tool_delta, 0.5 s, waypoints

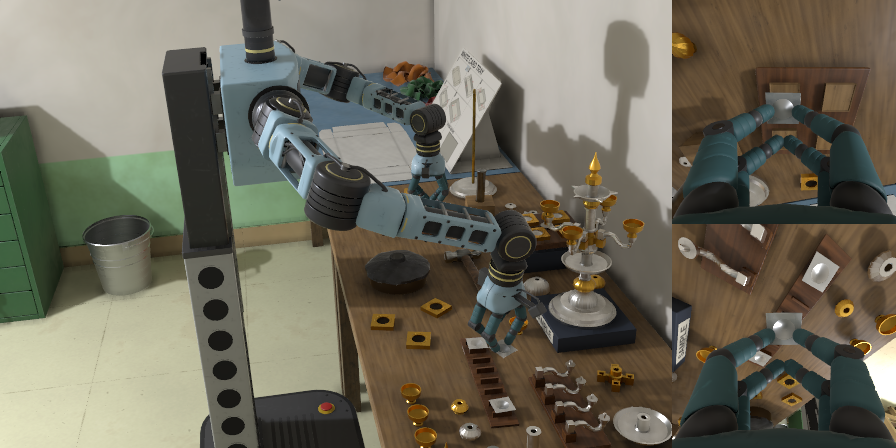R 237 861 1230, -8 99 11, -79 0 -61, 17, tips 19 -17 131, 19 17 131, -19 7 127, -19 -7 127. L 184 892 1886, 0 100 0, -98 0 20, 17, tips 18 16 131, 19 -18 131, -19 -7 127, -19 7 127. Base. Camera 967, -3 45 89, 100 6 0

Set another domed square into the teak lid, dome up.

R500500500500500500485t500509497i500486495m500497499r500503499 L499500515500500500485t500491497i500514495m500502499r500498499 B500500500
